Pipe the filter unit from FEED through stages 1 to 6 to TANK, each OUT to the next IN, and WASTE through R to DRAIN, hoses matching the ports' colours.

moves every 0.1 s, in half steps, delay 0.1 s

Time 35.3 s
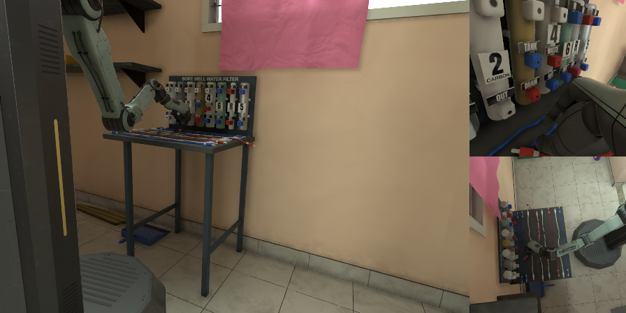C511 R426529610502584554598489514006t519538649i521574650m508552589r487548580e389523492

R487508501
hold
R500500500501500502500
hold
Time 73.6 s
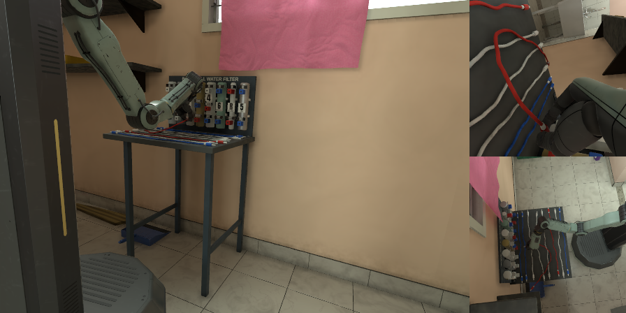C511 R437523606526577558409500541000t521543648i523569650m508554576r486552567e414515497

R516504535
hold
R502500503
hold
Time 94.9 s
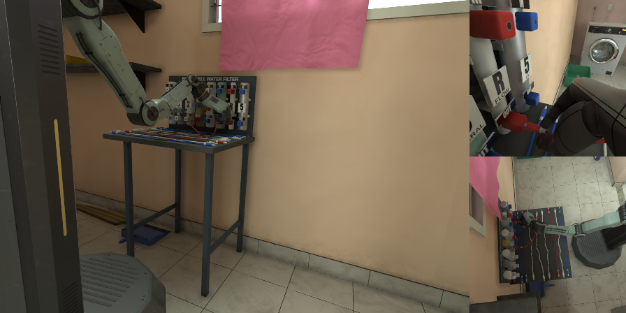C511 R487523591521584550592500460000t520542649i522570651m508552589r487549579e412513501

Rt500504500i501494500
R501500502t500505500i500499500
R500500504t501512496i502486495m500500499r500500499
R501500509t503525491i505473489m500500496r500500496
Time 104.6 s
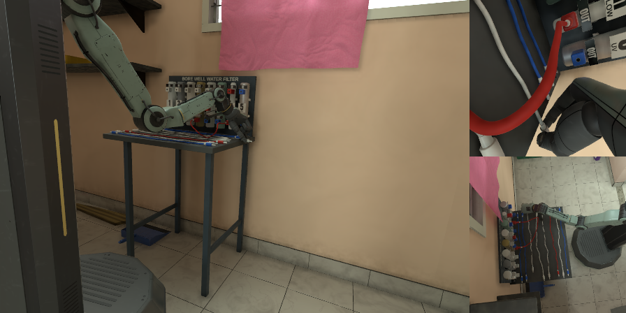C511 R517542563552583478539500592000t519543648i521570650m508552586r487548576e423517486

Rt502519494i503481493m500500496r500500497
Rm500500496r500500497
Rm500500496r500501497
R500498500501500502500
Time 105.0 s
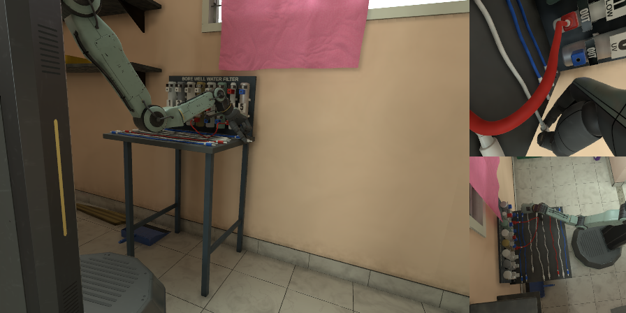C511 R517542563552583478539500592000t519543649i521570650m508552582r487549572e423517486

R499484498t503519493m500500496r500501497
R495468496
R482454480500496504500m500500497r500501497
R465446460501490509500
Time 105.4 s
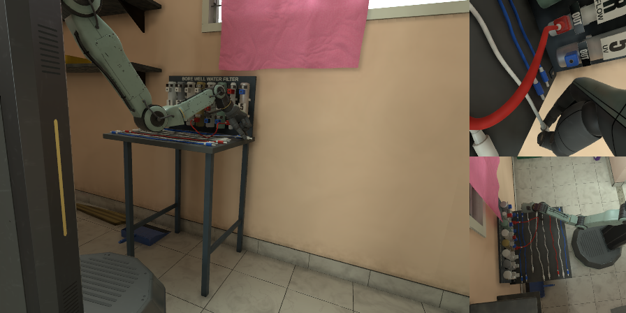C511 R515535562551584479537500593000t519544648i521570650m508553578r487550569e424517486

R445460432502484511500m500501498r500501498
R428478415503480512500
R417488405504476514500
R415490404503470512500
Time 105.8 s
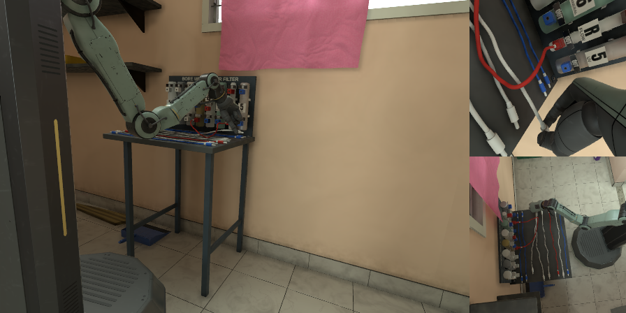C511 R500529545547588489523500597000t519544648i521570650m508554576r487551567e417524474

R409492407502466508500
R402490414503462505500
R394490427502458503500
R385490444504456502500
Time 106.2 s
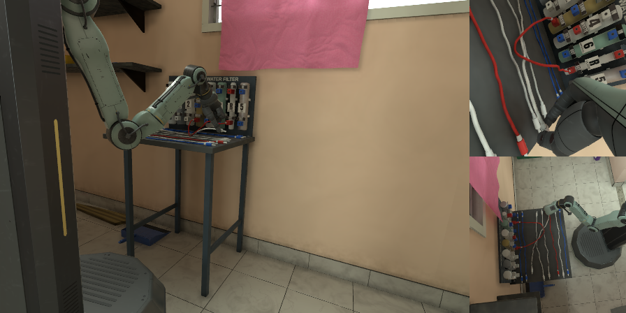C511 R478527528545589505494497600000t520544648i521570650m508554576r487551567e406531459

R380490472505454501500
R379486498504454500500
R396472532504454500500
R418454561506452499500
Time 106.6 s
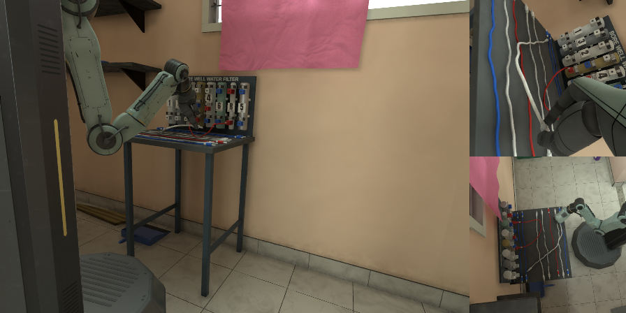C511 R453522528542588524461493592000t520544648i521570650m508554576r487551567e397533453

R448440583508456498500
R476432595507460496500
R495426600507464496500
R503424602507466496500
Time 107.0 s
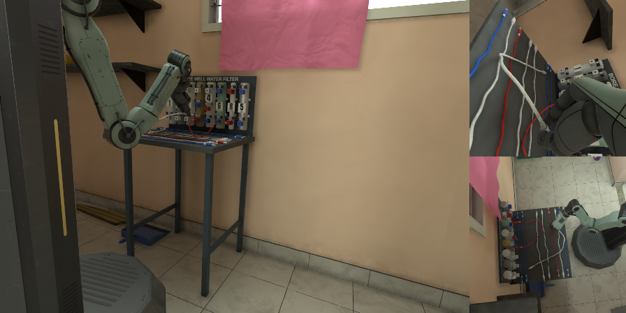C511 R446508548536584540435492576000t520544648i521570650m508554576r487551567e411528469

R508424602509468495500
R508424602509470495500
R507426600509470495500
R509428599510468494500
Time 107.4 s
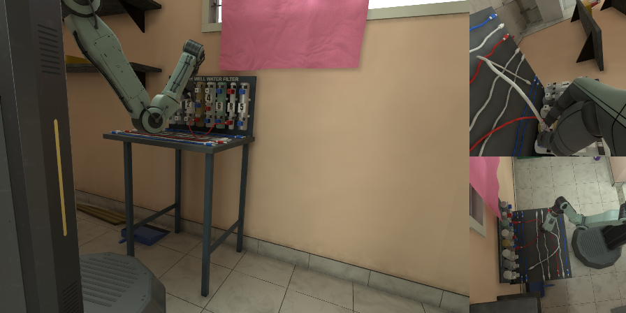C511 R448492571528581551419491558000t520544648i521570650m508554576r487551567e425515489

R511434600510470494500
R515444598509476495500
R520468590508484498500
R525494583506490499500
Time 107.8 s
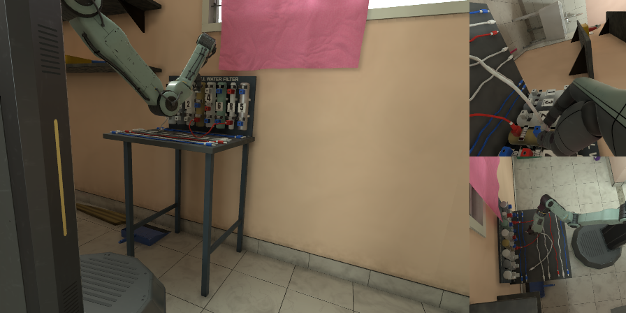C511 R451480592521577560410491542000t519544648i521570650m508554576r487551567e433500504

R525506571
R522506554502500499500
R514502529
R505500509
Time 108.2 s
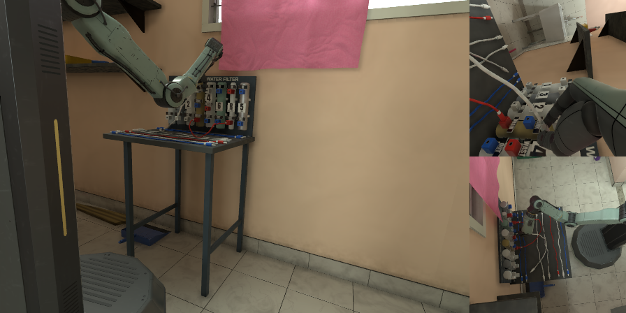C511 R455481604519577561409491540000t519544648i521570650m508554576r487551567e435494509

hold
hold
R506500506490498503500
R510498510483496507500
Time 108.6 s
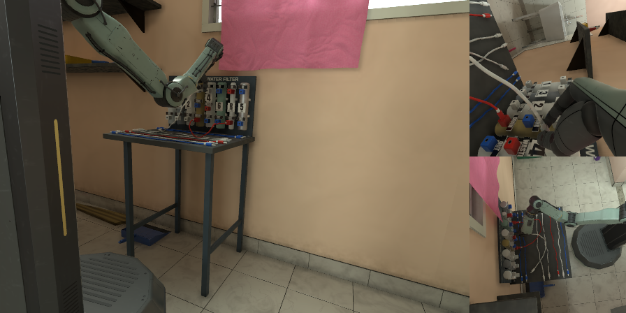C511 R456481604519578560409491540000t519544648i521570650m508554576r487551567e435492510

R509498511487498505500
R505500509
R502498508
R502498508
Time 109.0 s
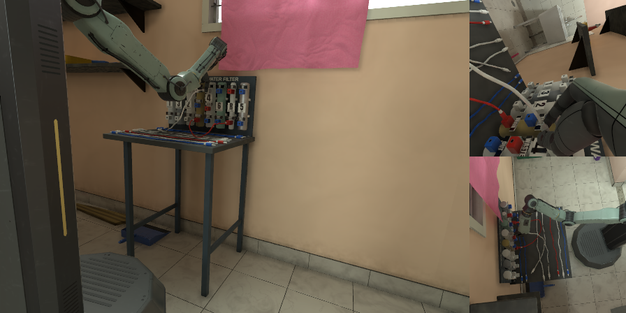C511 R457481606516582555408492539000t519544648i521570650m508554576r487551567e437487513

R503500510
R503500510
R505500509
R506500510
